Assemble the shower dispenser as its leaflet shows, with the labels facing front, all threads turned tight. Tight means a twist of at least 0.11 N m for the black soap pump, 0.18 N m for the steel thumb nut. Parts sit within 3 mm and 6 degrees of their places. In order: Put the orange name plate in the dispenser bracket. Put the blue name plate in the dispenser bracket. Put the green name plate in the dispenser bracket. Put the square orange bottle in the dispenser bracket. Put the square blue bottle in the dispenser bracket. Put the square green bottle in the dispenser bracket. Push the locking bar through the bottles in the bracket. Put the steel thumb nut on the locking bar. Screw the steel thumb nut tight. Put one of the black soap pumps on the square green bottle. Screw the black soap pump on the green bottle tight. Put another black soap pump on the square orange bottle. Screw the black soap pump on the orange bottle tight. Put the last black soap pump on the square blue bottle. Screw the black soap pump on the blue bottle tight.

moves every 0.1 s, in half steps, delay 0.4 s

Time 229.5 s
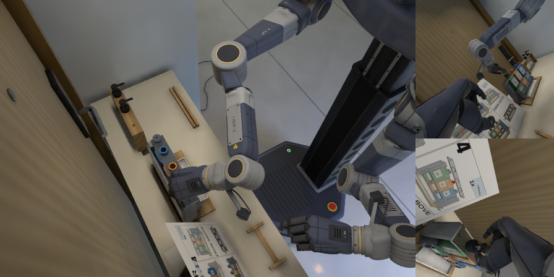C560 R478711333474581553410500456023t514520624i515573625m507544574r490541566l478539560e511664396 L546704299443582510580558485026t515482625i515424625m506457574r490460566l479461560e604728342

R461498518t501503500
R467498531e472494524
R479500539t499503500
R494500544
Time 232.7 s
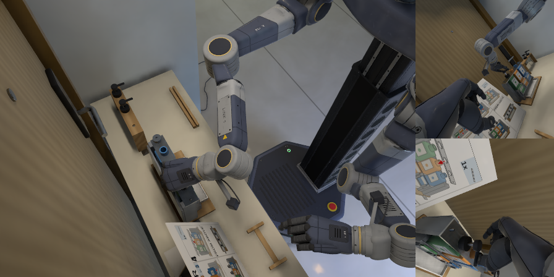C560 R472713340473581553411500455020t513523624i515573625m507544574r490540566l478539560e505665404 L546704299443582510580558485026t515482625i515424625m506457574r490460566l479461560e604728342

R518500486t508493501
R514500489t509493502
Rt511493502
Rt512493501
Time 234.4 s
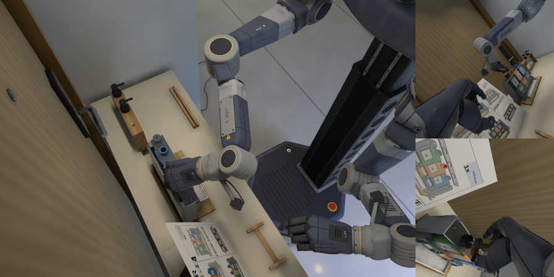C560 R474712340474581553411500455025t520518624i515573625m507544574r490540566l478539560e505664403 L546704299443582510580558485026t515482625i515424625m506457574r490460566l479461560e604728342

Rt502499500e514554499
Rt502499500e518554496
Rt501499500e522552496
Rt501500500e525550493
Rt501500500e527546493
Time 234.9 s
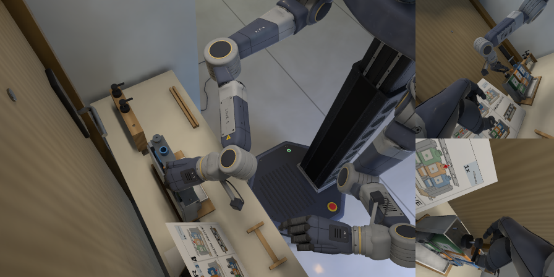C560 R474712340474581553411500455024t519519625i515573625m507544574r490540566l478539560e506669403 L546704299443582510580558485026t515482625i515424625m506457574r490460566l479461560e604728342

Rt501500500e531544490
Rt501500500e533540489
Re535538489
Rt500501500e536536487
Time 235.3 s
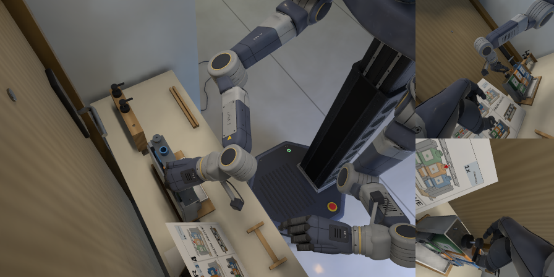C560 R474712340474581553410500455024t517519625i515573625m507544574r490540566l478539560e510679402 L546704299443582510580558485026t515482625i515424625m506457574r490460566l479461560e604728342

Re534530487
hold
hold
hold
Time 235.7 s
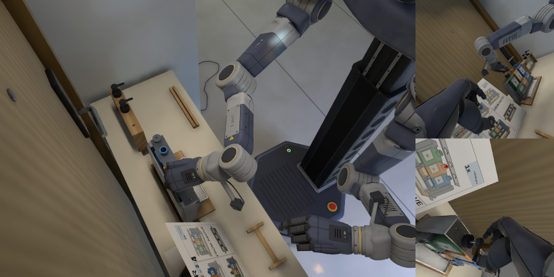C560 R474712340474581553410500456024t517520625i515573625m507544574r490540566l478539560e516688401 L546704299443582510580558485026t515482625i515424625m506457574r490460566l479461560e604727342

R498484509t500500499
R493468516500498500500
R475476540500490500500t499500500
R458498563500482500500
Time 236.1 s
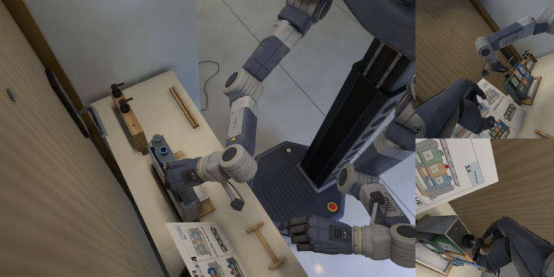C560 R474712340474581553410500456023t516520625i515573625m507544574r490540566l478539560e521692399 L546704299443582510580558485026t515482625i515424625m506457574r490460566l479461560e604728342

R445512582500472500500t500505500i501496500r500500499l500500499
R441516591500466500500t500501500i500501500r500501500l501500500
R441516595500462500500i499500500
R443514593500462500500i499501500
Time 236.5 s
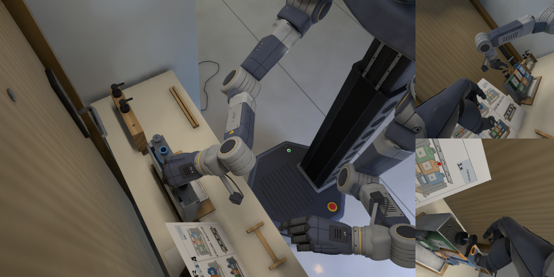C560 R472708343472581552412500453023t516521624i515573625m507544574r490540566l478539560e518693402 L546704298443582510580558485026t515482625i515424625m506457574r490460566l479461560e604728342

R441514591500462500500
R439514592500462500500
R439512594500462500500
R441510595500462500500
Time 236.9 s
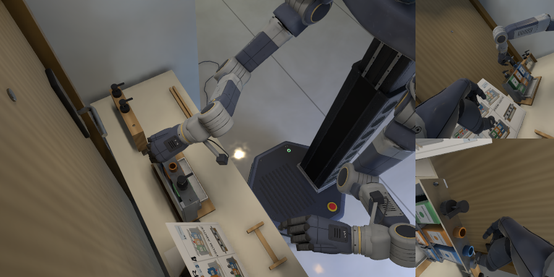C560 R459712362460581544426500433021t515522624i515572625m507544574r490540566l479539559e515705424 L545704299443582510580558485026t515482625i515424625m506457574r490460566l479461560e604728342

R443508593500464500500
R444506587498464500500
R448504580498466500500
R453502571500472500500
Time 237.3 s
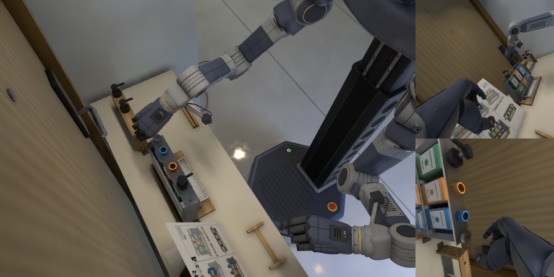C560 R445715381449581531448500414022t515522624i515572625m507544574r490541566l479539560e518712444 L546704299443582510580558485026t515482625i515424625m506457574r490460566l479461560e604728342

R461500559500476500500
R469500549500482500500
R475502540500488500500
R482504530500494500500
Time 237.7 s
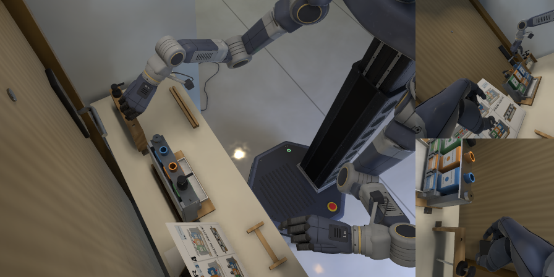C560 R433716399443581516473500404022t515522624i515572625m507544574r490541566l479539560e520713456 L546704299443582510580558485026t515482625i515424625m506457574r490460566l479461560e604728342

R491502516
R499500504
hold
hold
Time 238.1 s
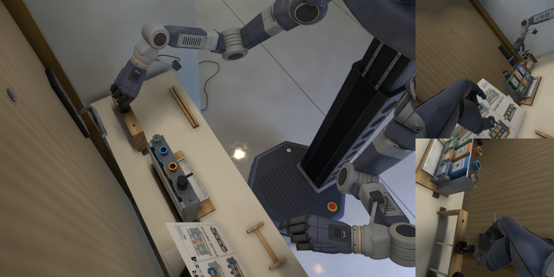C560 R425717410442581508486500401022t515522624i515572625m507544574r490541566l479539560e517709461 L545704299443582510580558485026t515482625i515424625m506457574r490460566l479461560e604728342

hold
hold
hold
R504498497
Re497496505
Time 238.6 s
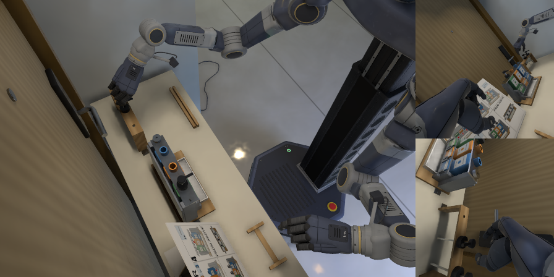C560 R424717412441581508487500401022t515522624i515572625m507544574r490541566l479539560e517709462 L545704299443582510580558485026t515482625i515424625m506457574r490460566l479461560e604728342

R502498500
hold
R502500502
R502510502
R503522504500502500500
R503528504
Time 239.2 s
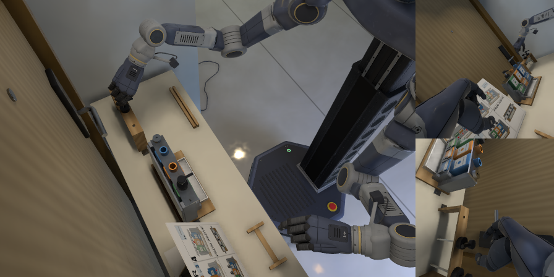C560 R424717412442581508487500401022t515522624i515572625m507544574r490541566l479539560e516709463 L545704299443582510580558485026t515482625i515424625m506457574r490460566l479461560e604728342

R502526502500502502500
R502520502
R504516499
R502508500
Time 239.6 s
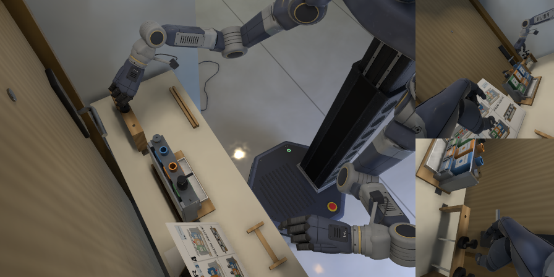C560 R424720412442581508486500401022t515522624i515572625m507544574r490541566l479539560e517710462 L545704299443582510580558485026t515482625i515424625m506457574r490460566l479461560e604728342

hold
hold
Rt500504500i500497500
Rt500512500i501489500
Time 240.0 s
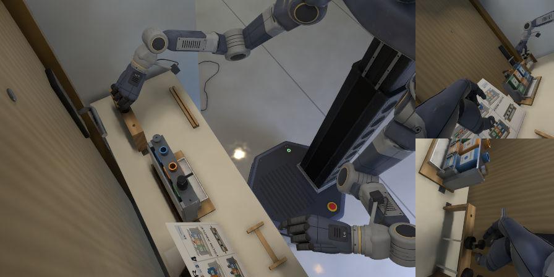C560 R424725413441580509485500401022t515522624i515572625m507544574r490541566l479539560e520712462 L545704299443582510580558485026t515482625i515424625m506457574r490460566l479461560e604728342

Rt500512500i501489500
Rt500510500i501489500
Rt500502499i500497499r500500499
Rt501508497i501492497m500500497r500500497l500500498
Rt502513495i502488495l500500497
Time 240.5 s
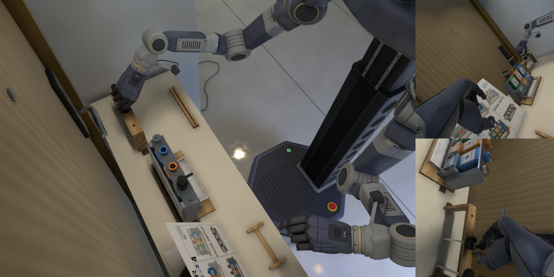C560 R424725412441580509485500401015t515526624i515568625m507544574r490541566l479539560e520712462 L545704299443582510580558485026t515482625i515424625m506457574r490460566l479461560e604728342

Rm500500497r500500497
Rt501514496i502486496m500500497r500500497l501500497
Rm500500497r500500497
Rm500500497r500500497l501501498
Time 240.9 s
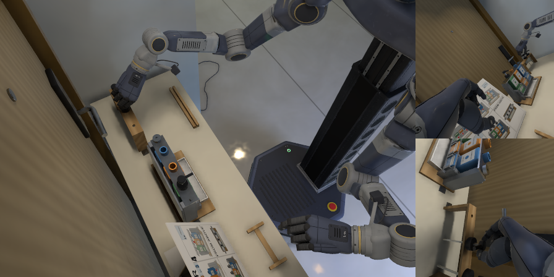C560 R424725412441580509486500401009t515530625i515564625m507544573r490541565l479539559e520712462 L545704299443582510580558485026t515482625i515424625m506457574r490460566l479461560e604728342

Rm500500497r500500497l500500498
hold
R502496502t501514496m500500497r500501497l500500498
R502480502
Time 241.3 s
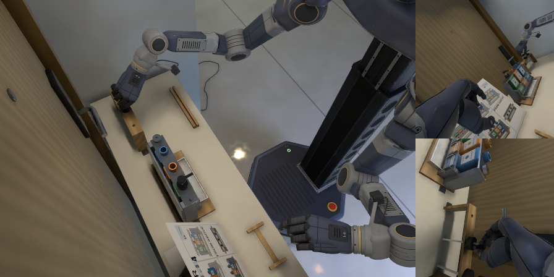C560 R424725412441580509485500401008t515531624i516563625m507544569r490540561l479539555e520712462 L545704299443582510580558485026t515482625i515424625m506457574r490460566l479461560e604728342

R502462500m500500497l500501499
R502444500
R502430500m500501499r499501499l500501499
R502414500
R504404497
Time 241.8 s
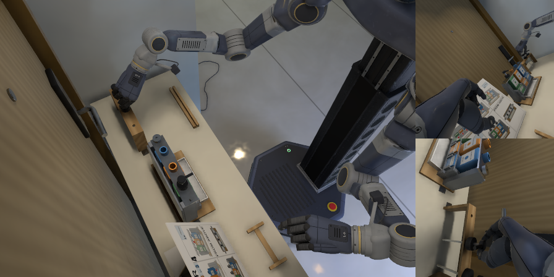C560 R424724413441580509485500401008t515531624i516563625m507544565r490541557l479540552e519711462 L545704299443582510580558485026t515482625i515424625m506457574r490460566l479461560e604728342

R511406484
R522416465500502500500
R535436440502506500500e471468479
R546452422502510500500e476476470
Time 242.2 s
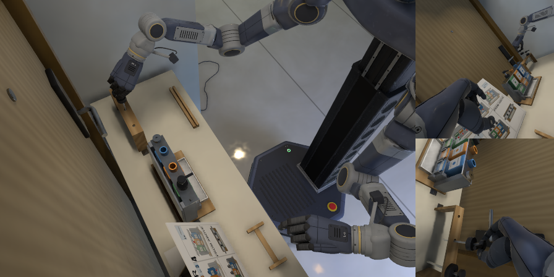C560 R424709412441580508486500401008t515531624i516563625m507545563r490542556l478541551e514706463 L545704299443582510580558485026t515482625i515424625m506457574r490460566l479461560e604728342

R552462414500512500500
R556466413500512500500
R561470415500510500500
R563472416500510500500
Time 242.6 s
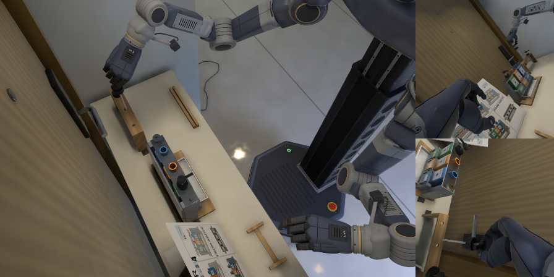C560 R428692405441580510484500401008t515531624i516563625m507545563r490542556l478541551e506698460 L545704299443582510580558485026t515482625i515424625m506457574r490460566l479461560e604728342

R565476418500510500500
R566476420500510500500
R566482424500510500500
R565484428500510500500
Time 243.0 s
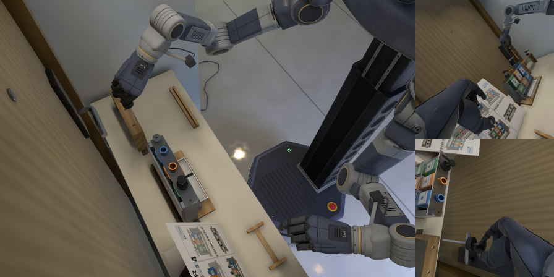C560 R439684386443580515475501403008t515531624i516563625m507545563r490542556l478541551e502694451 L545704299443582510580558485026t515482625i515424625m506457574r490460566l479461560e604728342

R561490437500510500500
R555492446500508500500e502480451
R548496454500506500500e502482461
R541498461500506500500
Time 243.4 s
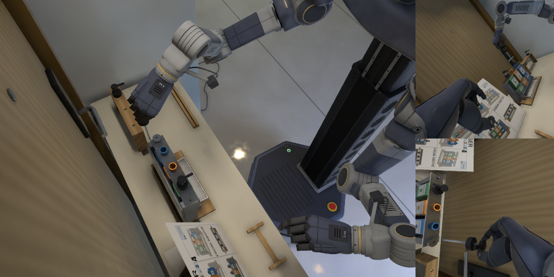C560 R453680368444580519468500405008t515531624i516563625m507545563r490542556l478541551e500690437 L546704299443582510580558485026t515482625i515424625m506457574r490460566l479461560e604728342

R533502471
R524504477500502500500
R512502489
hold
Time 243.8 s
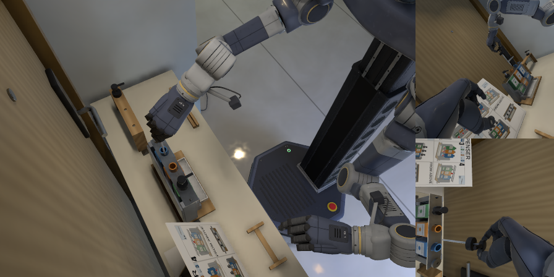C560 R465678355445581523462500408008t515531624i516563625m507545563r490542556l478541551e501686426 L546704299443582510580558485026t515482625i515424625m506457574r490460566l479461560e604728342

hold
hold
hold
hold
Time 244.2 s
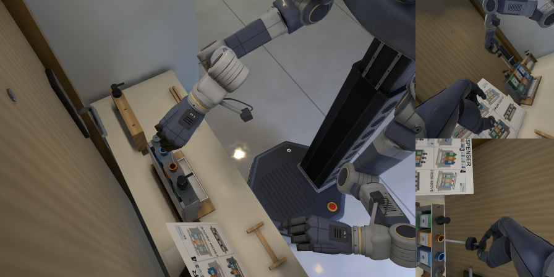C560 R470679350446580524460501408008t515531624i516563625m507545563r490542556l478541551e502685421 L546704299443582510580558485026t515482625i515424625m506457574r490460566l479461560e604728342

R501498504
Rt503514496r500501499l500501500
hold
hold
R500514502496500503500
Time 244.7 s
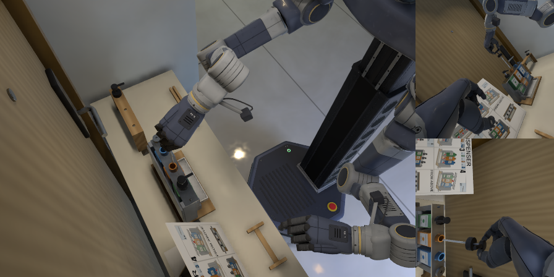C560 R470679350446580524460501408008t515531624i516563625m507545563r490542556l478541551e502685421 L546704299443582510580558485026t515482625i515424625m506457574r490460566l479461560e604728342

R500528502495500505500
R501544504496496503500
R503552504498490500500
R501556506500480500500t500514496
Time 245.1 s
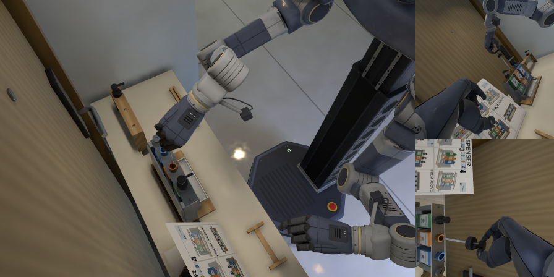C560 R470679350446581524460501408008t516531624i516563625m507545563r490543556l478542551e502685421 L546704299443582510580558485026t515482625i515424625m506457574r490460566l479461560e604728342

R501554506500472500500
R501550506498470500500
R503546505498474500500
R503544504500482500500
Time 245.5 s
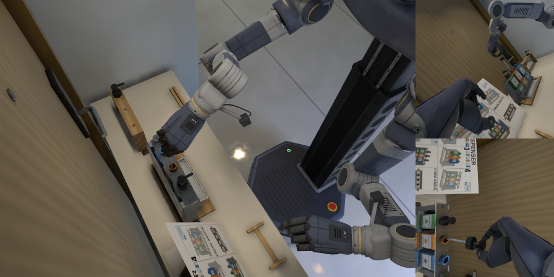C560 R470686350444580521462498408008t517531624i516563625m507545563r490543556l478542551e504692426 L546704299443582510580558485026t515482625i515424625m506457574r490460566l479461560e604728342

R500544502500490500500
R500538502
R502528502
R502514502
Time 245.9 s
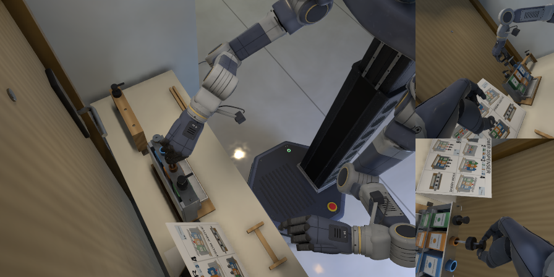C560 R469699351440580508483497402008t516531624i516563625m507545563r490543556l478542551e508701435 L546704299443582510580558485026t515482625i515424625m506457574r490460566l479461560e604728342

R500504502
hold
hold
hold
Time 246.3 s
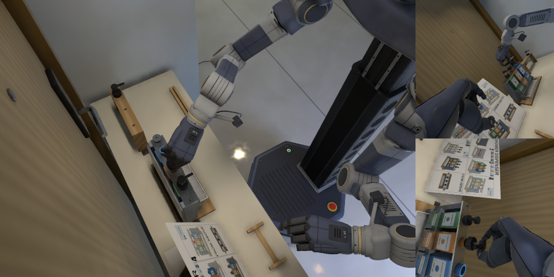C560 R470708350440580506487498401008t516531624i516563625m507545563r490543556l478542551e512706438 L546704299443582510580558485026t515482625i515424625m506457574r490460566l479461560e604728342

R502500502502498502500e493494505
R503502504502494502500
R501504504
R500506502
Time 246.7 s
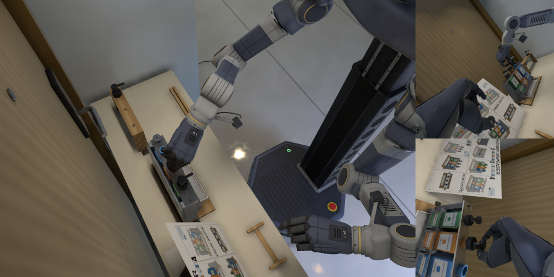C560 R469708350440580506487497401008t516531624i516563625m507545563r490543556l478542551e512706438 L546704299443582510580558485026t515482625i515424625m506457574r490460566l479461560e604728342

R502508502
R502508502
R502510502
R500510502
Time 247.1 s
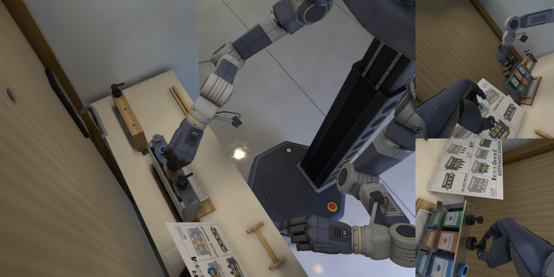C560 R469709351440579505490499401008t516531624i516563625m507545563r490543556l478542551e512706440 L546704299443582510580558485026t515482625i515424625m506457574r490460566l479461560e604728342

R502510502
hold
R500498502
hold
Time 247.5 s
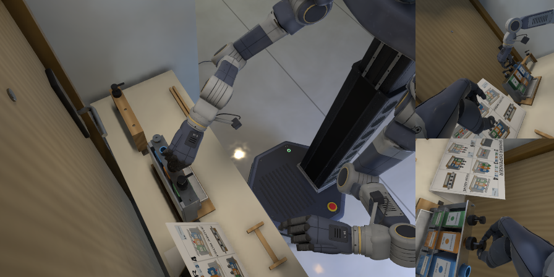C560 R469711351439579505490498401008t515531624i516563625m507545563r490543556l478542551e513707440 L546704299443582510580558485026t515482625i515424625m506457574r490460566l479461560e604728342

hold
hold
hold
hold
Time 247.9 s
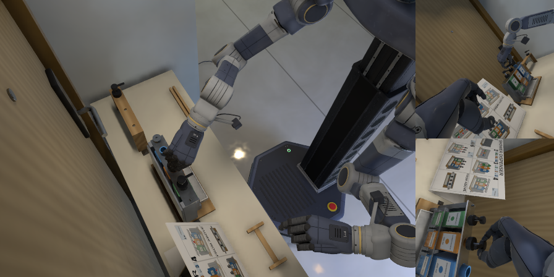C560 R469711351439579505490498401008t515531624i515563625m507545563r490543556l478542551e513707440 L546704299443582510580558485026t515482625i515424625m506457574r490460566l479461560e604728342

R500502502
R501508504502500502500
R503510504
R500498502500500500500
R500498502
hold
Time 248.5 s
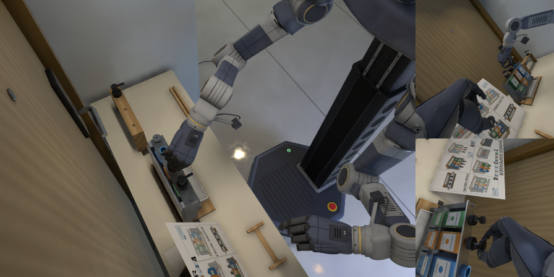C560 R469711350439579505490498401008t515531624i515563625m507545563r490543556l478542551e513707440 L546704299443582510580558485026t515482625i515424625m506457574r490460566l479461560e604728342

hold
hold
hold
hold
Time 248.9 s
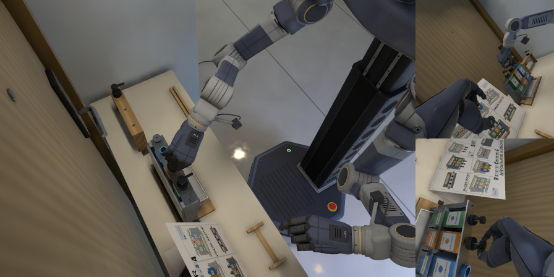C560 R469711351439579505490499401008t515531624i515563625m507545563r490543556l478542551e513707440 L546704299443582510580558485026t515482625i515424625m506457574r490460566l479461560e604728342

R500504502
R500508502
R500510502
R500500502500500500500t503513496
R500498502
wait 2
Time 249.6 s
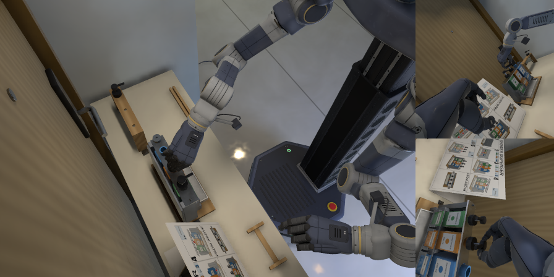C560 R469711351439579505490498401008t514531624i515563625m507545563r490543556l478542551e513707440 L546704299443582510580558485026t515482625i515424625m506457574r490460566l479461560e604728342

hold
hold
R500502502500504500500
R500502500502520498500
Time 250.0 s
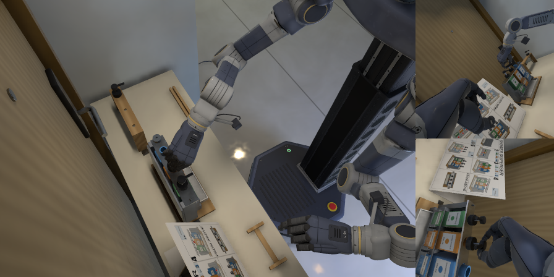C560 R469711351439579505490498401008t515531624i515563625m507545563r490543556l478542551e513707440 L545704299443582510580558485026t515482625i515424625m506457574r490460566l479461560e604728342

R500504498502536498500
R500504498500544500500
R502504498500546500500
R500502498500546500500
R500502498502546500500
